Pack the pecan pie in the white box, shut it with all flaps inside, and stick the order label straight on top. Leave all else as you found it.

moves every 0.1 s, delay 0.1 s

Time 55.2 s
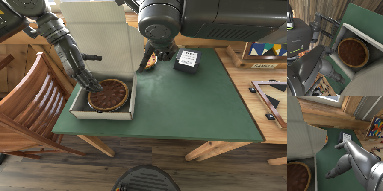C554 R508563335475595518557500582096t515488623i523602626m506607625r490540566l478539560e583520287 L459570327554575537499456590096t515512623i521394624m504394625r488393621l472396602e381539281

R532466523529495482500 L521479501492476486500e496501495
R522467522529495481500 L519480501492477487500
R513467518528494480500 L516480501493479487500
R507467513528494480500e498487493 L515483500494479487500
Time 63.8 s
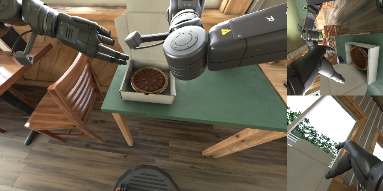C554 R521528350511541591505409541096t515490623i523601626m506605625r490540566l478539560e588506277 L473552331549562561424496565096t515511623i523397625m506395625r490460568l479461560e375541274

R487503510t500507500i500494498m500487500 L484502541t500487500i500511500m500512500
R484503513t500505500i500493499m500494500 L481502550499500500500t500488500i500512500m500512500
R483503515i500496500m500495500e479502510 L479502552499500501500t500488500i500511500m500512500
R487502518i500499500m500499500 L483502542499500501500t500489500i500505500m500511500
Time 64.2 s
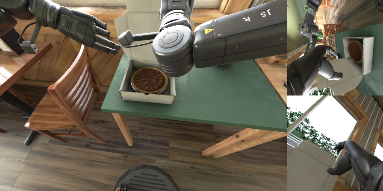C554 R516530354511541590505409541069t515505624i524590625m506589625r490540566l478539560e583508281 L467553346549563560424497565066t515495624i523415625m506412625r490460566l478461560e379542280

R493501524t500507500i500498500m500496500r500500499l501500499 L489500527t500496500i500503500m500505500
R499502529t500501500m500498500r500499500l501500500 L496499513t500497500m500503500
R502502533t500504500m500497500r500500499e492509508 Li500502500
R502503529t500497500m500499500r500500501 Lt500490499i500506499m500505499r500500498l500499498
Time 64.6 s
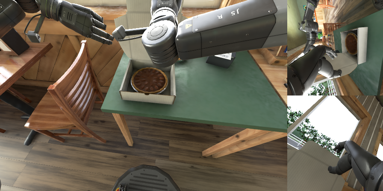C554 R512531364512541590505409541060t515511624i524586625m506586625r490540566l479539559e578511284 L462554359549564559424498565050t515486624i523421625m506421625r490460566l478461560e385542285

R502505522 Lt500498500i500501500m500501500r500500499l501500500
R502509513502500500500 Lt500501500
R501512504504500500500t500499500 Lr500500501l500500501
R501512497510500499500
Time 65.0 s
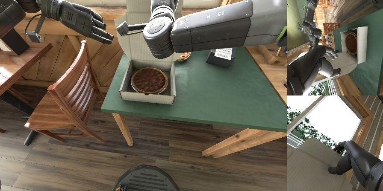C554 R513534374512541591505409540062t515508624i524586625m506585625r490540567l479539560e575514287 L462554359549564559424497565044t515482624i523424625m506423625r490460565l479461559e385542286

R500510492517500497500e499527513
R500509490522500497500e501539515 Le500499500
R500511489522500498500e502546515
R500513488518500498500i500496500e501540511
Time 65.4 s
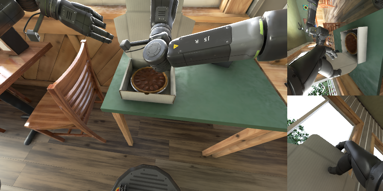C554 R512537372512520597502402520064t515508624i524589625m506585625r490540567l479539560e575524291 L462554359549564559424497565046t515484624i523423625m506423625r490460566l478461559e384541285

R500516488512500498500i500494500e501535508 L500500499499500500500
R500517490507500498500i500491501e504531505
R500519492503500499500i499487501m500498500e503529504
R500521492t500501500i499490502m500499500e505527502
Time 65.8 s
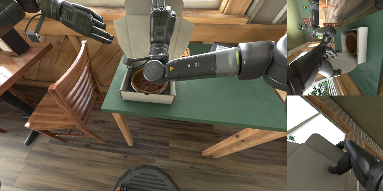C554 R512540368512501599500400501068t515509624i524596624m506589625r490540567l479539560e576538295 L462554359549564559424498565046t515484624i523423625m506423625r490460566l478461559e385541286

R500523492497500499500t500508500m500494500r500500499l500500499e506527501
R501519492496500500500t501515499i499486501m500491499r500500497l500500498e506521500
R501515492495500500500t501520498i499485501m500489499l500500497
R500511492495500500500t500492500i500495500m500496500r500500501l500500501
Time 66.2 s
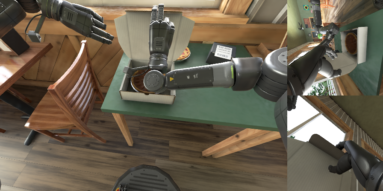C554 R511547364512502599500400502059t515516624i524590625m506589625r490540565l479539559e579547295 L462554359549565559424498565046t515484624i523423625m506423625r490460566l478461559e385541286

R501507495495500500500i500497500m500497500 L501498498
R502498497t499485501
R503485497498501500500
R506475496i500496500m500496500
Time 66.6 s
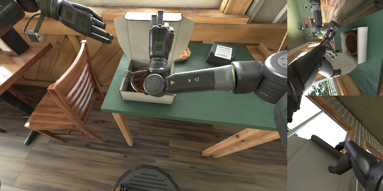C554 R511549362512508599501400508063t515510624i524588625m506588625r490540566l479539559e580548295 L462554359549564559424498565046t515484624i523423625m506423625r490460566l478461559e384541286

R510471493i500496500e513481494
R522470490498498500500e525479488
R537467488495496501500m500501500e544477478
R550466486490491498500i500501500e564473461
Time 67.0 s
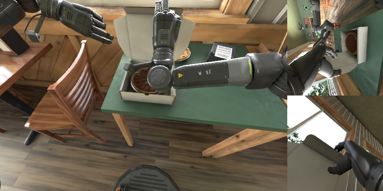C554 R515539359512510599500400510061t515508624i524584625m506584625r490540566l479539560e586542292 L462554359549564559424498565046t515484624i523423625m506423625r490460566l478461559e385541285

R556465484484484493500i500502500e579468438
R551471480481479487500e577471424
R537488475482475480500e562482422
R521504474486472474500e544490432
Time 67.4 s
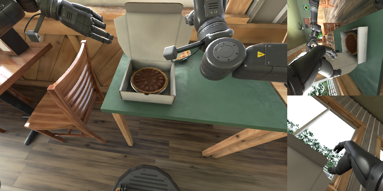C554 R535527354495529596487405528062t515508624i524585625m507585625r490540566l479539560e614530269 L462554359549564559424498565046t515484624i523423625m506423625r490460566l478461559e384541285

R509517478493470469500e528496449
R502521483500469467500
R498525488505468465500
R498527492508468465500
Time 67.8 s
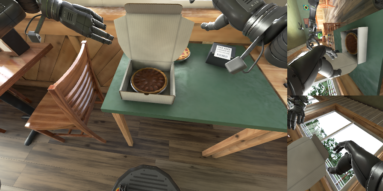C554 R539533345475546585440424523062t515508624i524585625m507585625r490540566l479539560e627528248 L462554359549564559424498565046t515484624i523423625m506423625r490460566l478461559e384541286

R500528496510468466500
R505528500510469466500
R513529506507471464500
R519527511504476466500
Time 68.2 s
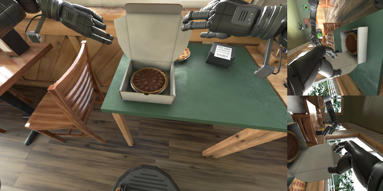C554 R539544342462551577410462481062t515508624i524585625m507585625r490540566l479539560e627530250 L462554359549565559424498565046t515484624i523423625m506423625r490460566l478461559e384541286

R520521513501484471500
R517513511499492480500
R510504506499497490500
R504501501499500497500
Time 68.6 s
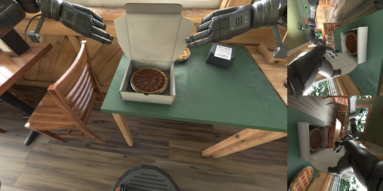C554 R547554347467563570410500457062t515508624i524585625m507585625r490540566l479539560e620525258 L462554359549565559424498565046t515484624i523423625m506423625r490460566l478461559e384541285

hold
hold
R500499499500500500500
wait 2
L500499500
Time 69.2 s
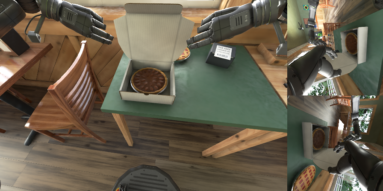C554 R548554348469565569410502457062t515508624i524585625m507585625r490540566l479539560e620524259 L462554359549564559424498565046t515484624i523423625m506423625r490460566l478461559e384541286

hold
hold
hold
R499500508t500504500i500495500m500496500 L503500507
R498502519499500500500t500505500i500494500m500495500 L507502517
